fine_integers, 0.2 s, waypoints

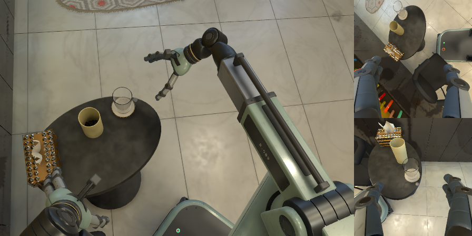R 609 -331 918, 46 54 -70, 76 -64 0, 126, tips 0 -73 146, 12 71 147, -12 72 147. L 490 114 1152, 21 -25 -94, -97 5 -23, 126, tips 0 75 145, 12 -74 147, -12 -74 147. Camera 337 112 1880, 12 -36 -93, -80 -58 12
60929,-33131,91813,-23888,-11095,-9947,12610,0,-7317,14558,1151,7144,14669,-1152,7205,14670,49010,11374,115214,20957,-22612,5180,12610,0,7515,14544,1152,-7410,14652,-1151,-7410,14652

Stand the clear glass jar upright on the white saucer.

60862,-33258,92372,-23895,-11110,-9907,12610,0,-7319,14554,1151,7181,14656,-1151,7195,14677,49026,11390,115208,20953,-22611,5181,12610,0,7515,14544,1152,-7410,14652,-1151,-7410,14652
